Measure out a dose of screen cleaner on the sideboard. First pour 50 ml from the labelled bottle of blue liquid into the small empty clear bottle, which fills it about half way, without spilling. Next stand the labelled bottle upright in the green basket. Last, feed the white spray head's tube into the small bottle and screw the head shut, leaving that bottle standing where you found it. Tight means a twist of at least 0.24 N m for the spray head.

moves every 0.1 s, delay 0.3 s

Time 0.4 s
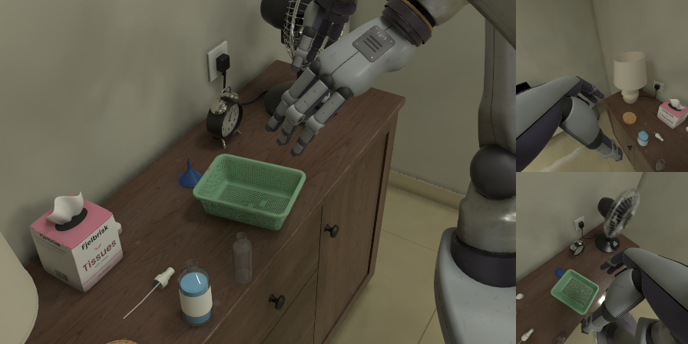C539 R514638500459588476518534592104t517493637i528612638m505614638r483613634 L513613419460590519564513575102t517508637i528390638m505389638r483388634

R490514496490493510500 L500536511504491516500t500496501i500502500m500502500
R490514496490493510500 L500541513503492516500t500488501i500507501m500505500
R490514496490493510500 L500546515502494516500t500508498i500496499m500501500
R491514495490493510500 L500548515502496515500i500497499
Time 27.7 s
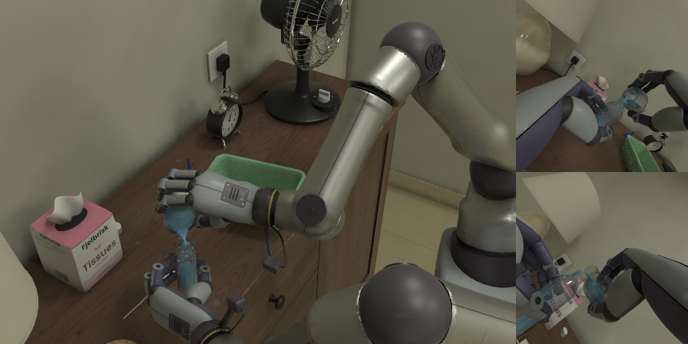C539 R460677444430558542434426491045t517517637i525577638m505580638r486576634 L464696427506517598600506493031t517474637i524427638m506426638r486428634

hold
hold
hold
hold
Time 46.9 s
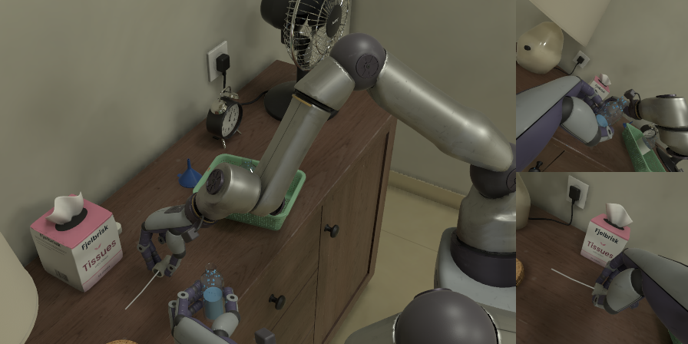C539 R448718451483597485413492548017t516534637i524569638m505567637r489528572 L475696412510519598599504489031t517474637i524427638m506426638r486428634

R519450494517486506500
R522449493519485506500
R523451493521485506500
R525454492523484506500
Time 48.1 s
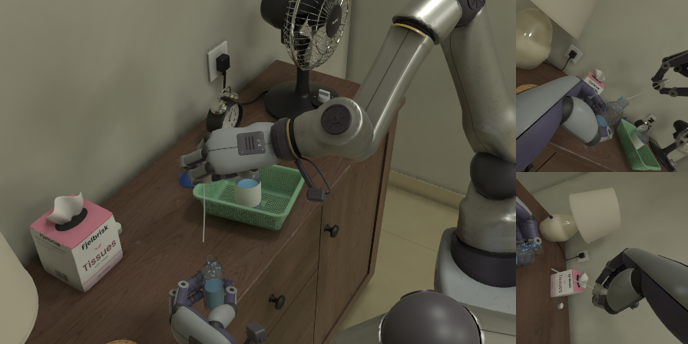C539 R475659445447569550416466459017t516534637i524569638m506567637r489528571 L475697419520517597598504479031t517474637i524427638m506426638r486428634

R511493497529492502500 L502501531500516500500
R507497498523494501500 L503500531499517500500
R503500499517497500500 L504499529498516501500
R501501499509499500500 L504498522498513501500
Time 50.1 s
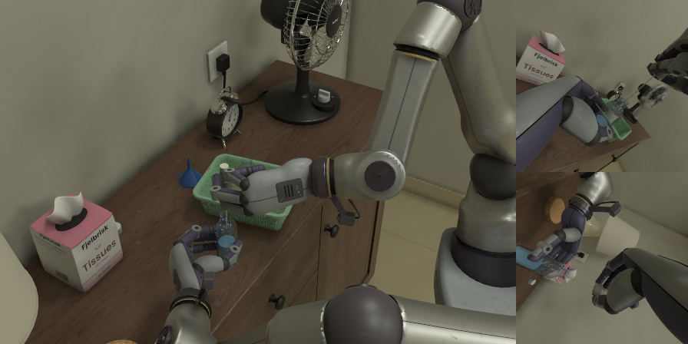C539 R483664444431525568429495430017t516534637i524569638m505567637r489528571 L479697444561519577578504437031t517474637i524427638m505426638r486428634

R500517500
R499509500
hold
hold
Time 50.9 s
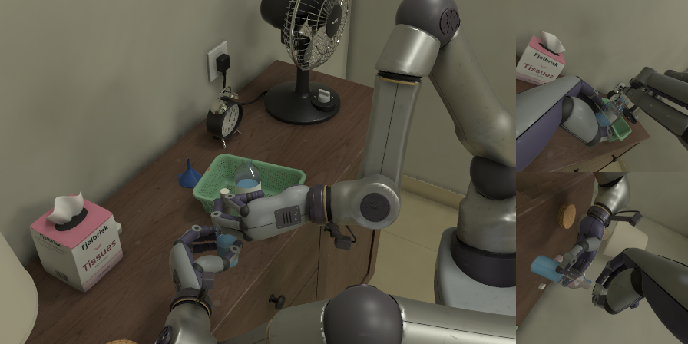C539 R482676444431525568429495430017t516534637i524569638m506567637r489528571 L479697444561519577578504437031t517474637i524427638m505426638r486428634

R500506499
R500505500
R499506500
R499506501
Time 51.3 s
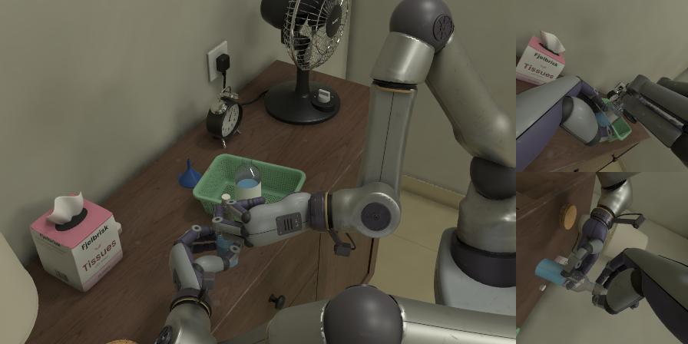C539 R482679443431523568429493430017t516534637i524569638m506567637r489528571 L479697444561519577578504437031t517474637i524427638m506426638r486428634

R500506501
R500506501
hold
R500505501
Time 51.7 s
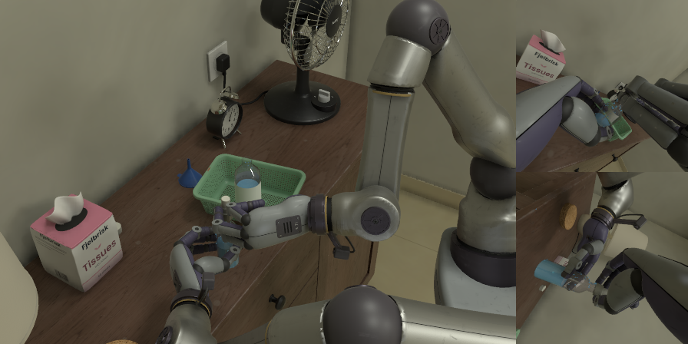C539 R482680443431523568429493430017t515534636i524569638m505567637r489528571 L479698444561519577578503437031t516474637i524427638m506426638r486427634

hold
hold
R500501500500500498500
R500498499500500497500
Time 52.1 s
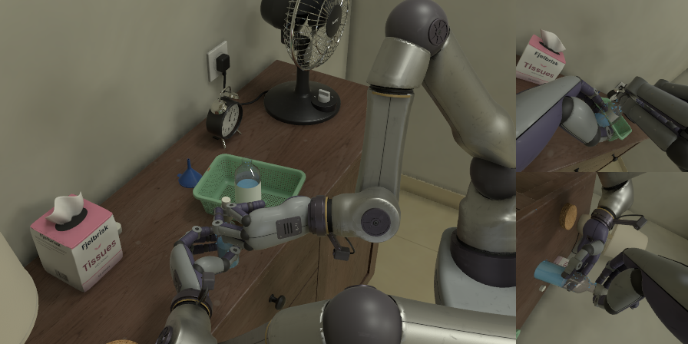C539 R482680443430523568429493430017t515534636i524569638m505567637r489528571 L479698444561519577578503437031t516474637i524427638m506426638r486427634

R499499500500500497500
hold
R500502500
hold
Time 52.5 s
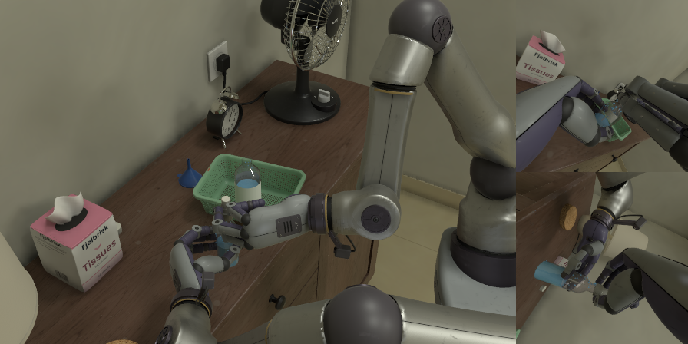C539 R482679442431524568429494430017t515534636i524569638m505567637r489528571 L479697444561519577578504437031t516474637i524427638m506426638r486427634

R501502500
R501503501
hold
R500503502
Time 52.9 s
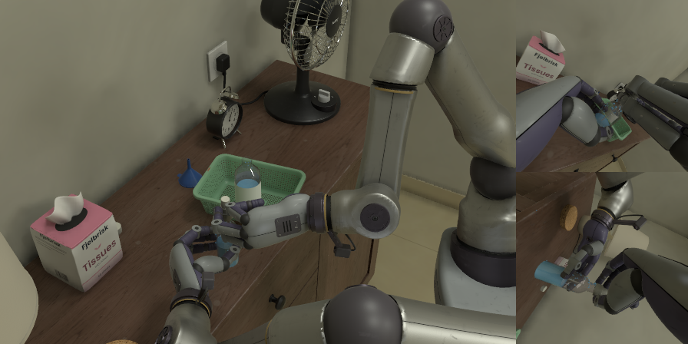C539 R482679442431524568429494430017t515534636i524569638m505567637r489528571 L479697444561519577578504437031t516474637i524427638m505426638r486427634

R499503501
hold
R500504500t503514496i499490497r500500499
hold
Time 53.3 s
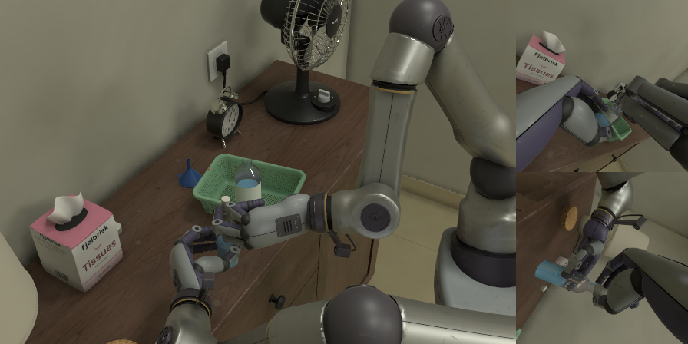C539 R482680443431524568429494430017t515534636i524569638m506567637r489528571 L479697444561519577578504437031t516474637i524427638m506426638r486427634

hold
R500504501
hold
hold
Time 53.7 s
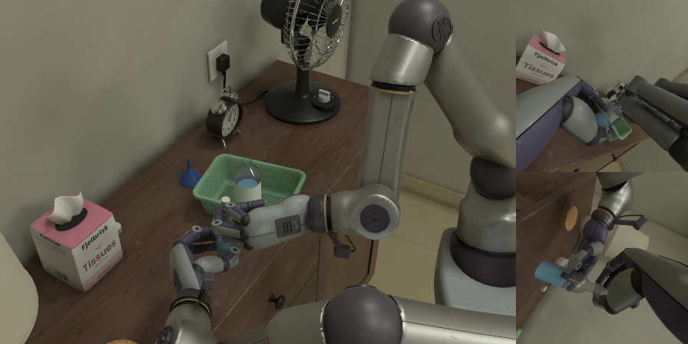C539 R482680442431524568429494430017t516534637i524569638m505567637r489528571 L479697444561519577578504437031t516474637i524427638m505426638r486427634

R500500501
R500497501
R500497500
R499498499
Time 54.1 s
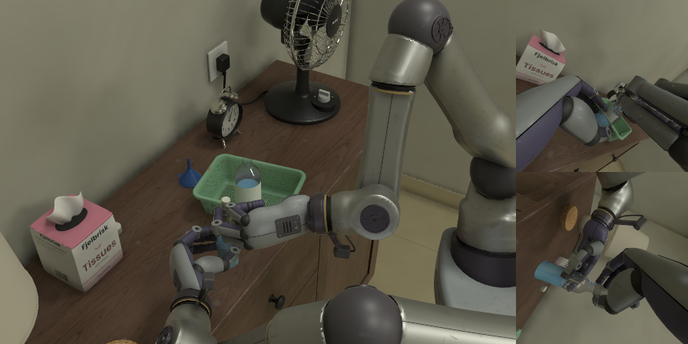C539 R482680442431524568429494430017t516534637i524569638m506567637r489528571 L479698444561519577578504437031t516474637i524427638m505426638r486427634

hold
R500499500
hold
hold
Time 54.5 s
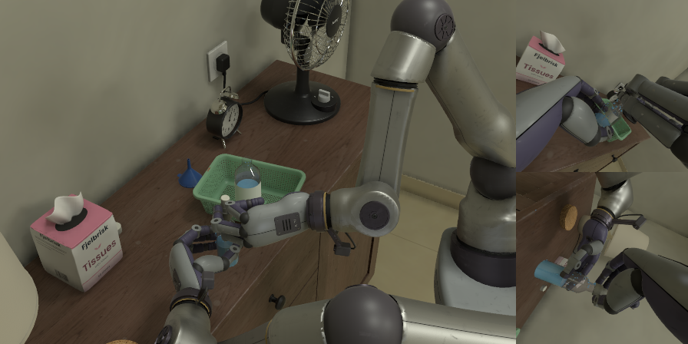C539 R482679442431525568429495430017t517534637i524569638m505567637r489528571 L479697444561519577578504437031t516474637i524427638m505426638r486427634

R500500500
R500501500
R500502500
R500503500
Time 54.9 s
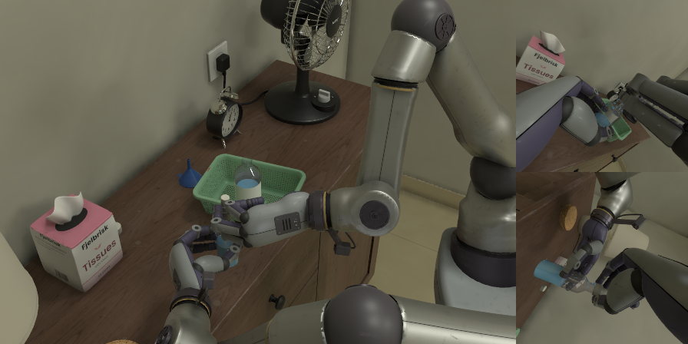C539 R482678442431525568429495430017t517534637i524569638m506567637r489528571 L479697444561519577578504437031t516474637i524427638m506426638r486427634

hold
R500503501
R500503501
R500503500
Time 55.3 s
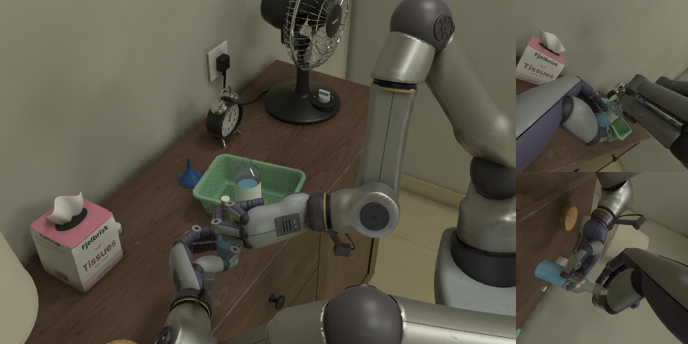C539 R482679442431525568429495430017t516534637i524569638m505567637r489528571 L479697444561519577578504437031t516474637i524427638m506426638r486428634

hold
hold
hold
Rt501507498i500495498m500497499
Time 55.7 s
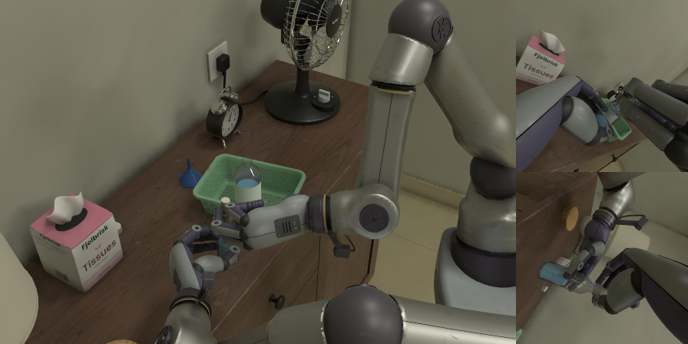C539 R482680443431525568429495430017t517534637i524569638m506567637r489528571 L479697444561519577578504437031t517474637i524427638m505426638r486428634

Rt499500500i500499500m500499500
Rt500499500i500501500m500501500
Rt500499500i500502500m500502500
Rt500499500i500502500m500503500
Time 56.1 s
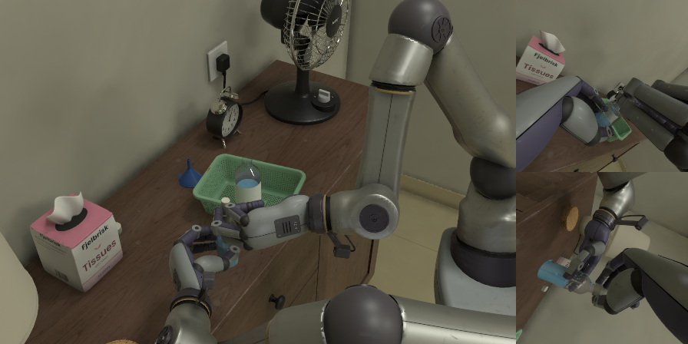C539 R482680443431525568429495430018t517533637i524569637m506567637r489528571 L479697444561519577578504437031t517474637i524427638m505426638r486428634

Rt500498500i500503500m500503500
Rt500492500i501508500m500509500r500500507
Ri501508500m500509500r500501510
Rm500508500r500501510
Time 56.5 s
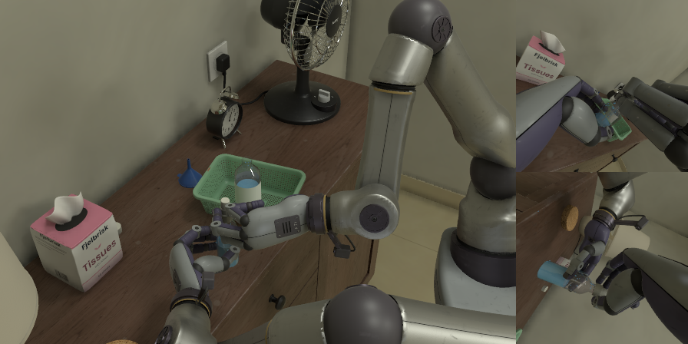C539 R482680443431525568429495430022t516531637i524571638m506569637r489528571 L479697444561519577578504437031t517474637i524427638m505426638r486428634

Rr500502510
Rr500502508
hold
Rr500501503
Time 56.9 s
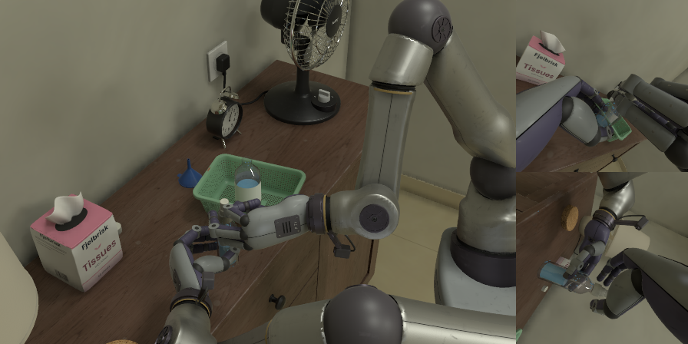C539 R482680443431525568429495430038t516524637i525579638m505579637r489529580 L479697444561519577578504437031t517474637i524427638m505426638r486428634

hold
R499499500498502498500
R499497500495506495500
R498495501489508490500
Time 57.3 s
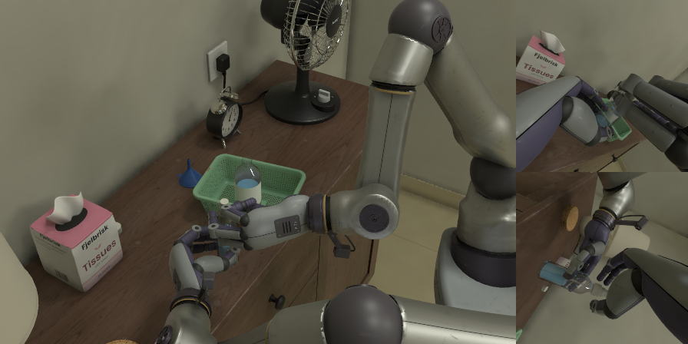C539 R482680443431525568429495430039t516524637i525580638m506580637r489531587 L479697444561519577578504437031t517474637i524427638m505426638r486428634

R497494501482509485500
R497493502478508482500
R498494502477505482500
R498495503478500482500
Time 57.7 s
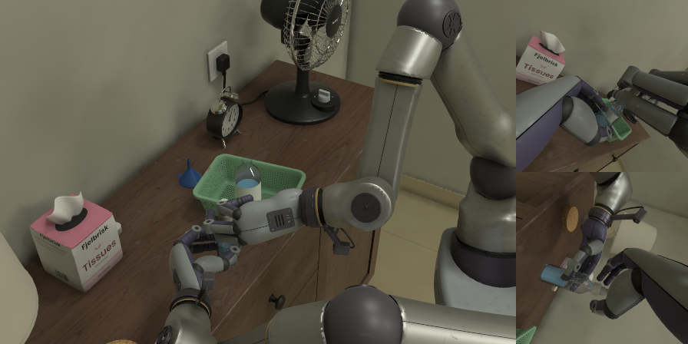C539 R482679443441540570422495437039t516524637i525580638m506580637r489531588 L479697444561519577578504437031t517474637i524427638m505426638r486428634

R498496503479494482500
R498497504481490483500
R499498503484489485500
R499499502487488488500
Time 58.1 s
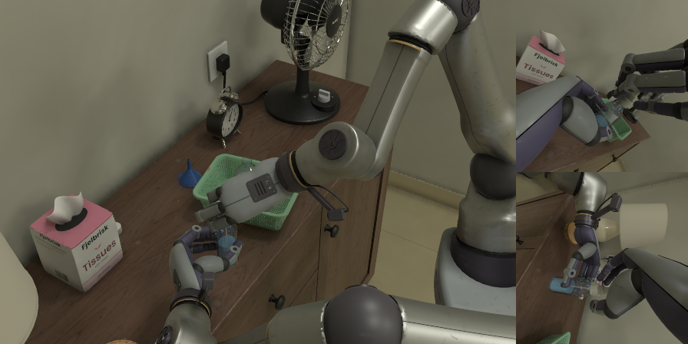C539 R481679443460574554419499442039t516524637i525580638m505580637r489531588 L479697444561519577578504437031t517474637i524427638m506426638r486428634

R499499502490487492500
R499500503493488493500
R500500502495488494500
R501501501496487494500
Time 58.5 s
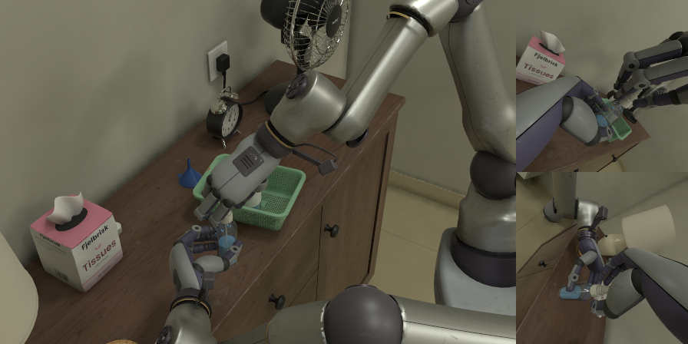C539 R481678443470591529430500429039t516524637i525580638m506580637r489531588 L479697444561519577578504437031t517474637i524427638m505426638r486428634

R501502501497485494500
R501502499497483493500
R501501499497480493500
R501500499498477493500
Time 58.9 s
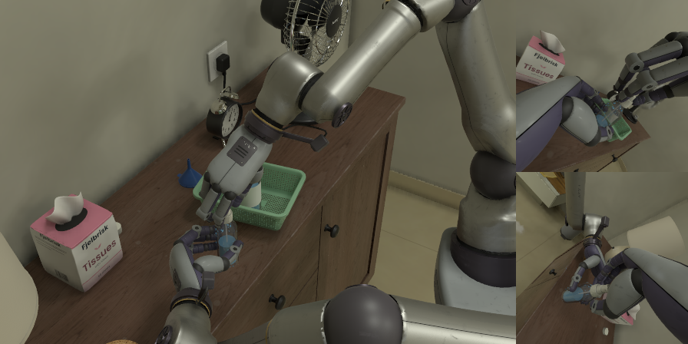C539 R481678444473595517444499417039t516524637i525580638m505580637r489531588 L479697444561519577578504437031t517474637i524427638m505426638r486428634

R500500500498474492500
R499501500498471490500
R498502501499469490500
R499503502500470491500
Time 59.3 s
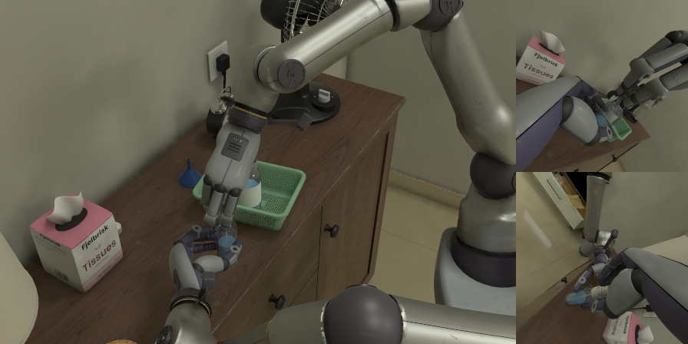C539 R481678444479597507472501404039t516524637i525580638m506580637r489531588 L479697444561519577578504437031t517474637i524427638m505426638r486428634

R499504502501470491500
R498504501502469491500
R499505501502473493500
R500505501502480495500
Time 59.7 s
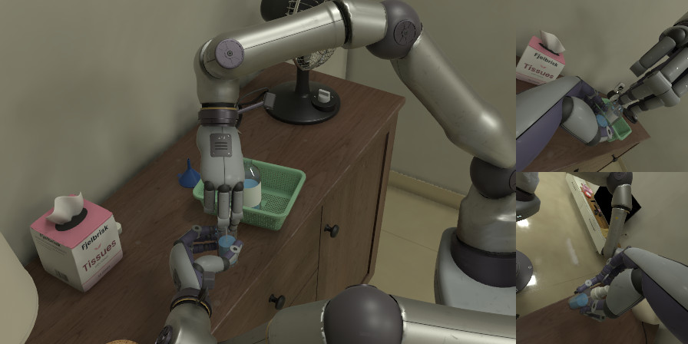C539 R481679444490600499516500401039t516524637i525580638m506580637r489531588 L479697444561519577578504437031t517474637i524427638m505426638r486428634

R500504501502489497500
hold
R501500501501499499500
R500500500
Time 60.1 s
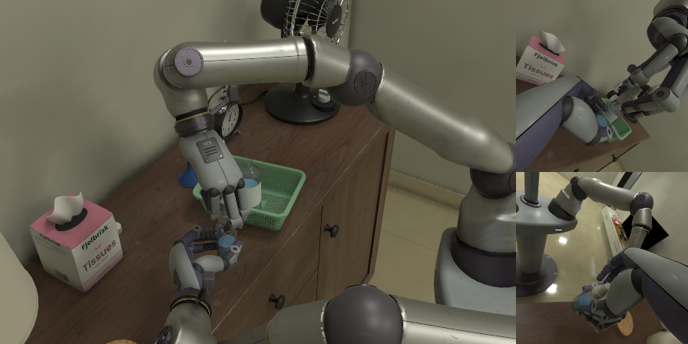C539 R480681444499600499549500413039t516524637i525580638m505580637r489531588 L479697444561519577578504437031t517474637i524427638m506426638r486428634

R500500500500500500500
hold
hold
R499500499501500501500t500502500i500499500
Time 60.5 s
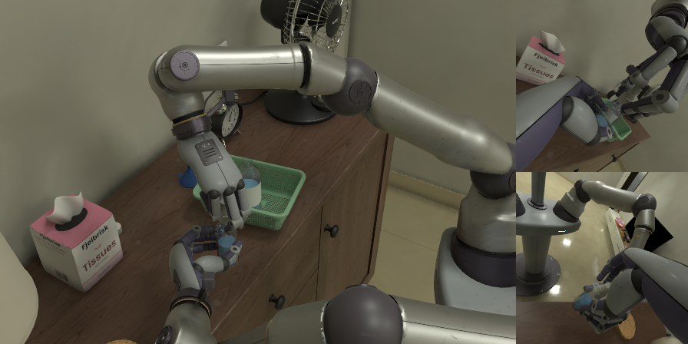C539 R480681444500600500551500414039t516524637i525580638m506580637r489531588 L479697444561519577578504437031t517474637i524427638m505426638r486428634

R499500498503500501500t500505500i500496500m500496500
Rt500505500
Rt500505500i500496500m500496500
Rt500504500i500496500m500496500
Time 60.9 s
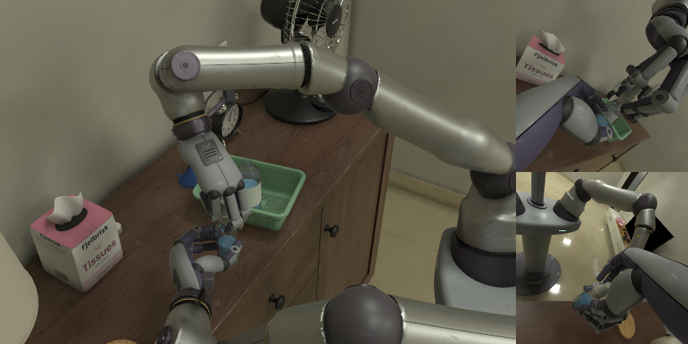C539 R480681444499600502551502414037t516525637i525578638m506579637r489531588 L479697444561519577578504437031t517474637i524427638m505426638r486428634

Rt500504500i500496500m500496500
Rt500499500i500496500m500496500
Ri500496500m500496500
Ri500496500m500496500
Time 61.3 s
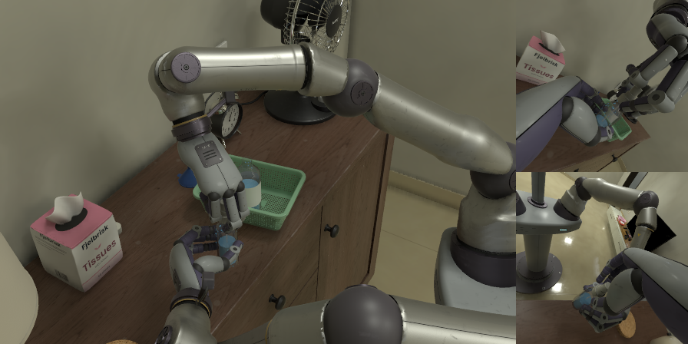C539 R480681444499600503551503414028t516529637i524574638m506574637r489531588 L479697444561519577578504437031t516474637i524427638m505426638r486428634

Ri500496500m500496500
Ri500496500m500496500
Ri500496500m500496500
Ri500495500m500496500
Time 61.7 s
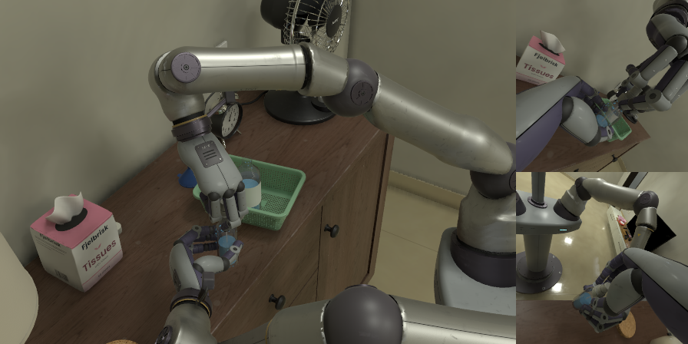C539 R480681444499600503551503414024t516528637i524569638m506569637r489531588 L479697444561519577578504437031t517474637i524427638m506426638r486428634

Ri500501500m500496500
Ri500501500m500496500
Rm500496501
R500500500500501501500t500504500i500499500m500500499
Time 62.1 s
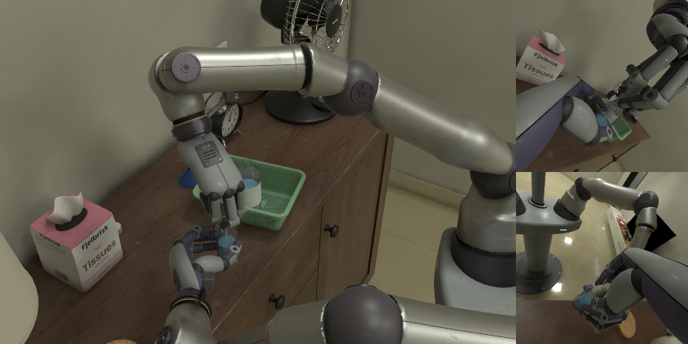C539 R480681444499600503551503414020t516528637i524565638m505564637r489531588 L479697444561519577578504437031t517474637i524427638m505426638r486428634

R500500500500506501500t501508499i500496499m500499499r500500499
R500500500500514500500t501509498m500498498r500498495
R499500500500526500500
R498500500500537501500t501508498i500495499m500496498r500499495
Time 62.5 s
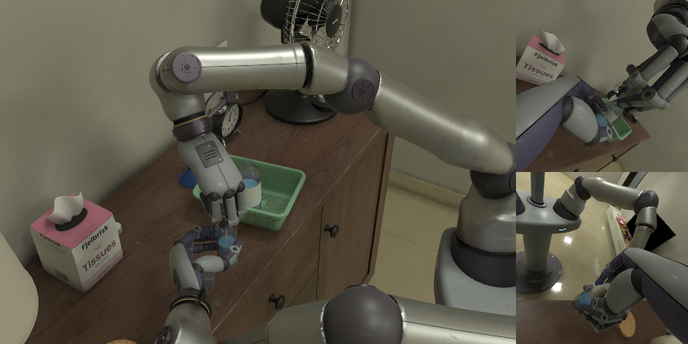C539 R480681444498600503550503413019t516529637i524566638m505563638r489531588 L479697444561519577578504437031t517474637i524427638m505426638r486428634

R499500500499543502500t502509498i500495498m500495498r500499495
R499500500499545502500t502510498i499494498r500499495
R499500501500546502500t502512498i499493498m500495498r500499495
R498501501500545502500t502513497m500495498r500499495
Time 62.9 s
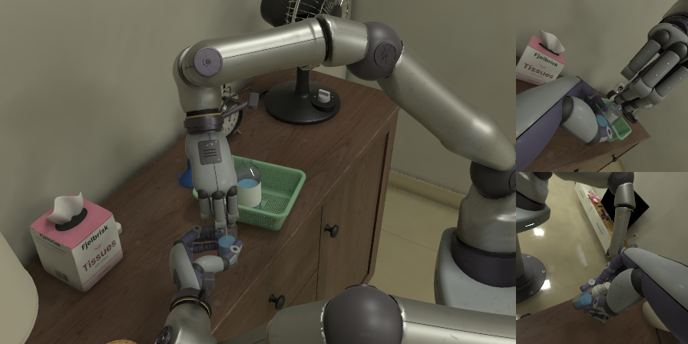C539 R480681444499600503509503400017t516530637i524566638m505563637r489529582 L479697444561519577577504437031t517474637i524427638m506426638r486428634

R499500502500541502500r500499495
R499501502500536502500r500500495
R499501501501531502500i499492497r500500496
R499500501501527502500
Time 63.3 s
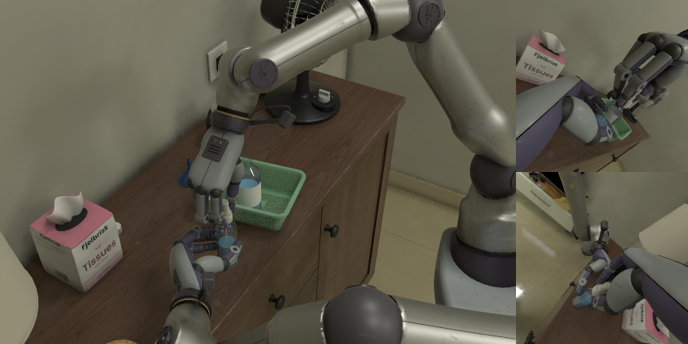C539 R479681444499600503445502416016t516531637i524566638m506562637r489528576 L479697444562519577577504437031t517474637i524427638m506426638r486428634

R499500501500525502500
R499501501500524502500
R499501501500526501500
R499500502500529501500
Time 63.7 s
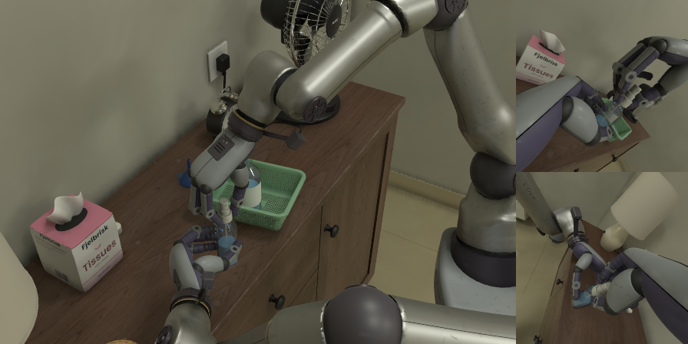C539 R479681445499600503414501448016t516531637i524565638m506562637r489528572 L479697444562519577577504437031t517474637i524427638m505426638r486428634

R499500502501535502500
R499501503501541502500
R499501502500545502500
R500500502500546502500 Li498519493m500511496
